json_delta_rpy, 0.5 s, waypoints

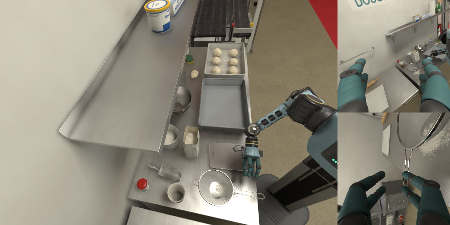R 285 -205 139, 66 66 -35, -18 -31 -93, 34, tips 19 -25 131, 19 25 131, -19 25 131, -19 -25 131. L 356 357 610, 37 -92 -12, -88 -30 -36, 112, tips 19 66 131, 19 -66 131, -19 -66 131, -19 66 131. Camera 668 -130 1050, -23 -57 -79, -83 54 -14

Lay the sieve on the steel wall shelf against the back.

{"right": {"position": {"x": -5.1, "y": 3.2, "z": -14.0}, "rotation": {"roll": 0.7, "pitch": 0.7, "yaw": -0.5}, "thumb": {"thumb_x": 0.0, "thumb_y": 0.3, "thumb_z": -0.8}, "index": {"index_x": 0.0, "index_y": 0.5, "index_z": -0.4}, "middle": {"middle_x": 0.0, "middle_y": 0.5, "middle_z": -0.4}, "ring": {"ring_x": 0.0, "ring_y": -0.6, "ring_z": -0.4}}, "left": {"position": {"x": 0.7, "y": -1.3, "z": 0.3}, "rotation": {"roll": 0.1, "pitch": 0.0, "yaw": 0.0}}}
